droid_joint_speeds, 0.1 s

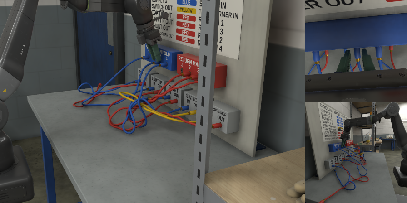R joints -16 36 58 -5 66 17, 708 97 224, 36 2 -93, 0 -100 -2, 25. Torso joints 366. Base. Camera 60 -1128 498, 44 84 -31, 89 -46 1

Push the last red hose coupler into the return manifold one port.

[-0.29, -0.33, 0.28, 0.06, 0.05, -0.16, 0.77, 0.000, 0.000, 0.000, 0.00]
